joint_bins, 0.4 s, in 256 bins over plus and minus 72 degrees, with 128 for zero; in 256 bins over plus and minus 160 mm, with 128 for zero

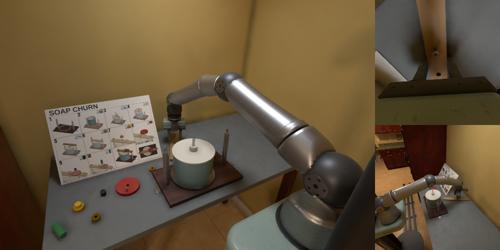R joints 1 69 15 53 -16 59 38, 733 65 816, 1 0 -100, -42 -91 0, 43. Torso joints 539. Camera -114 441 1401, 78 -41 -47, -46 -89 1

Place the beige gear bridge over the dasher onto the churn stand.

128 116 127 135 131 133 133 77 128
